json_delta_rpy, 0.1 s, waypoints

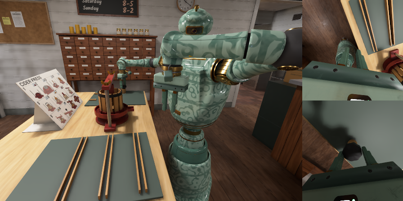R 267 -640 76, 0 0 -100, 74 68 -1, 56. L 417 242 228, 0 0 -100, 53 -85 0, 22. Base. Camera 726 628 442, -48 -80 -36, -86 51 2

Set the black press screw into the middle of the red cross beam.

{"right": {"position": {"x": -0.3, "y": -0.5, "z": 0.4}, "rotation": {"roll": 0.3, "pitch": 0.2, "yaw": 0.5}, "grip": 0.39}, "left": {"position": {"x": -0.2, "y": 0.1, "z": 0.0}, "rotation": {"roll": 0.1, "pitch": -0.1, "yaw": 0.2}}}
